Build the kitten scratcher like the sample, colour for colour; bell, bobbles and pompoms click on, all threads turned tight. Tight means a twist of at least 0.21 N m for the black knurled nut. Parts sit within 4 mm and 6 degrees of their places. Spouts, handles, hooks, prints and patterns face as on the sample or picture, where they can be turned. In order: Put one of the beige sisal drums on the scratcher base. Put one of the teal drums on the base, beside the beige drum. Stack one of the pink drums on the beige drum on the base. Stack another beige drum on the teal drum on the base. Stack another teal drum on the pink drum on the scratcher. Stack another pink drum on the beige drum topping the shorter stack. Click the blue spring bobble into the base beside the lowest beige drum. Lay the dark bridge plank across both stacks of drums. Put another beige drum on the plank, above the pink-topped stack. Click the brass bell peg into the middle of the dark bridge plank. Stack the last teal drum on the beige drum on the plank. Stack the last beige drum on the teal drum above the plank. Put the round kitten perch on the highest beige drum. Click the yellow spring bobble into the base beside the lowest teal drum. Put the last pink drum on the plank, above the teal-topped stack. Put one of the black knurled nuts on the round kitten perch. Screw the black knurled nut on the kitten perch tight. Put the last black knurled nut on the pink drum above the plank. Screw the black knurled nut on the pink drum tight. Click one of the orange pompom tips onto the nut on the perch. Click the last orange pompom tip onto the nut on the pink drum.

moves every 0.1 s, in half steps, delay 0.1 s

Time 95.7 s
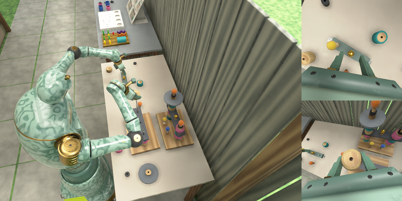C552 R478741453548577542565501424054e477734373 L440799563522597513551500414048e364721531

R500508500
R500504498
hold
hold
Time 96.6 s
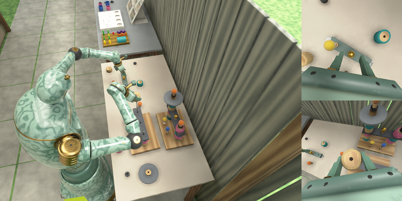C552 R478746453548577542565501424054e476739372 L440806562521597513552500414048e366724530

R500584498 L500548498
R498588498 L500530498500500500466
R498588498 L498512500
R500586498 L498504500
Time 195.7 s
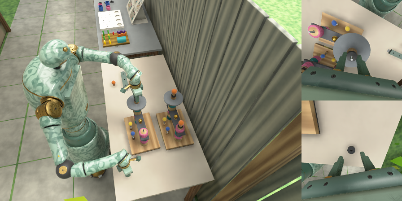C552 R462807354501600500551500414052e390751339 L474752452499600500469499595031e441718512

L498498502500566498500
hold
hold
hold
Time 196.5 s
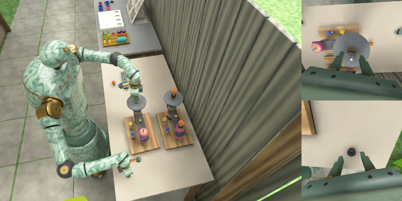C552 R461814354500600499551499414052e390754340 L474752452500600500502500600048e441719512

R498538500 L498498500500404500500
R498524500500500500466 L498498500500398500500
L498498500498398500500
R500502500 L498498500498400500500
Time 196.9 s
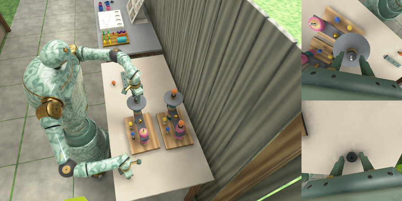C552 R462822354500600499551499414033e391758343 L474752452500600501438499578048e441713514

L498498500500400502500
L498498500500398502500
L500498500500398500500
L500498502500398500500
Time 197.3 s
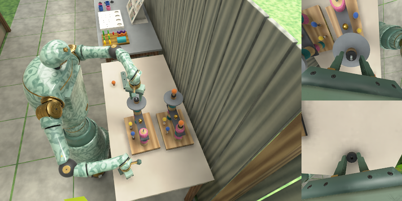C552 R462822354500600499551499414031e391758343 L474752452499600500401499516048e441706515

L500498500500400500500
L498498500500406500500
L498498500500440500500
hold
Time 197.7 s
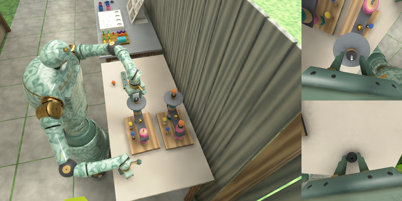C552 R462822354500600499551499414031e391758343 L474752452499600500413499450048e440700515

hold
hold
hold
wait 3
R498476500 L498476500
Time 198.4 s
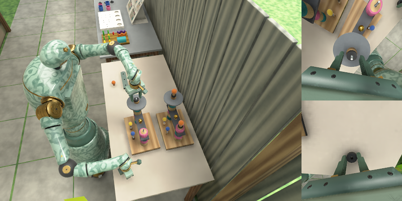C552 R462822354500600499551499414031e391758343 L474752452499600500415499447048e439699515

R500448504 L496456504500500500508
R509424518 L487454519498508500500
R516414537 L478472537496516500500
R527412555 L467504560494526500500
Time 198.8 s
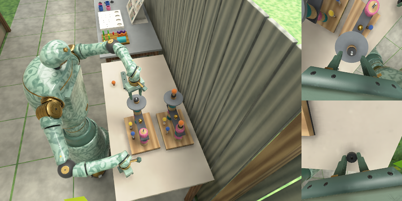C552 R462813355501600499551499414031e391754341 L473745453499600500414499449056e438695517

R534420566 L458532574494534502500
R536422574 L452548581494538502500
R536422576 L452550581494538502500
R536422574 L452548581494538502500
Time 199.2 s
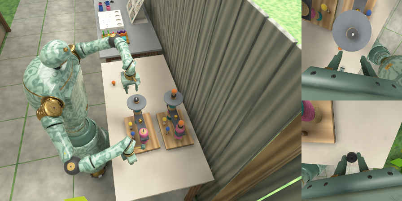C552 R469795369500600499550499414031e402750344 L465750467498600495405497469056e439700537

R536422572 L452550581494538504500
R536422574 L450550581494538504500e473562592
R536422576 L450550581494538502500
R536422576 L452548579494536502500
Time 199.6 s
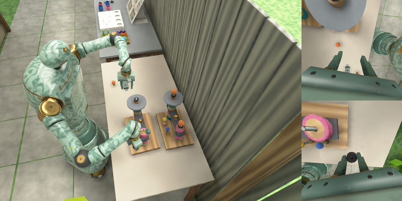C552 R476779384500600500550500414031e415742351 L455760484495599491400494496056e435711557

R536422574 L456544572494534502500
R536422572 L469532554496524502500
R534428570 L480522535498516502500
R523462547 L489510515
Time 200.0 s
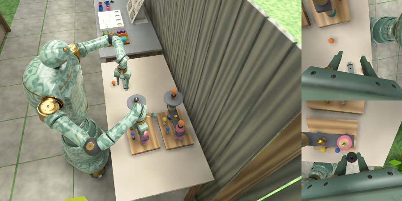C552 R484763401500600500551500414031e427730362 L446769498492599488402494519056e426721572

R511494523 L494502504
R504506508
R500502502
hold
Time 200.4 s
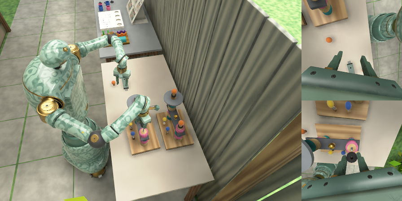C552 R487759407500600500551500414031e431726368 L445770500491599488403493523056e424722574

hold
R500510498
R500524498500498500500
R500536500
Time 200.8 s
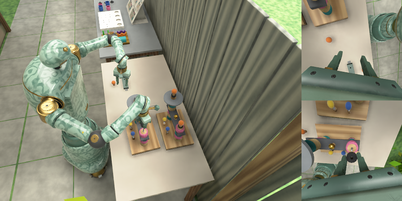C552 R487759407500600500551500414031e431727368 L445770500491599488403493522056e425722574

R500542500
R498538500
R498528500
R500516500
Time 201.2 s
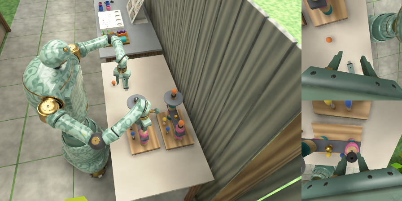C552 R487767407500600500551500414031e430732368 L445770500491599488403493522056e425722574

R500510500
hold
L500500500
hold
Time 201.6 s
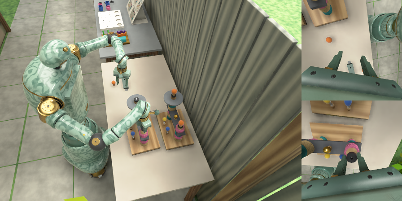C552 R488770407500600500551500414031e430734368 L445770500491599488403493522056e425722574

hold
R498500500500456500500
R498500500500410500500
R498502502500390500500
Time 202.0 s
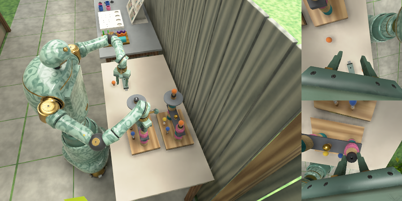C552 R487770407500600500568500427031e430735368 L445770500491599488403493522056e425722574

R498504502500390500500
R498504500500388500500e498508500
R498502498500390500500
R498502500500388500500e498502496
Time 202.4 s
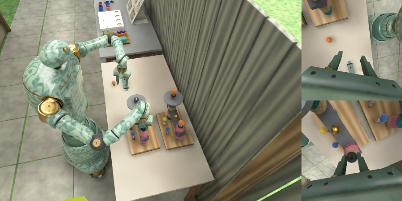C552 R487771407500600500600500498031e430738370 L445770500491599488403493522056e425722574

R498504500500394500500e498500496
R498504500500430500500
R498504500500464498500
R498508500500472500500
